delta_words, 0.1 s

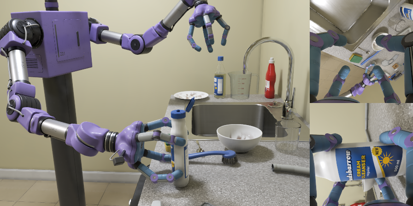R 57 352 775, 98 9 -19, 7 71 70, 103, tips 0 -64 178, 64 -4 178, -4 59 178, -56 5 178. L 236 110 1323, 16 89 -43, 98 -20 -5, 84, tips 0 52 179, 52 0 179, 0 -52 179, -52 0 179. Camera 444, -1 26 96, 100 4 0

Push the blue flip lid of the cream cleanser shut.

R up 34 away 3 tipaway 0 close 15t500518496i476511495m509475494r524487493 L right 0 open 1i500500501m500500501r500500501
